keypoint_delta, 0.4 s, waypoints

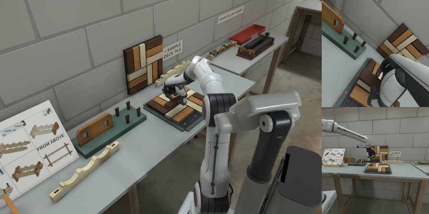R 68 828 1125, 5 100 6, -74 0 68, 21, tips 23 35 155, 24 93 156, 9 62 99, -14 58 88, -30 56 80. Base. Camera 1787, 0 61 79, 100 1 0

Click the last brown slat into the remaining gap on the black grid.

R563548470489501507511501488t500505499i501496498m500500501r500500500l500500501 B500501500
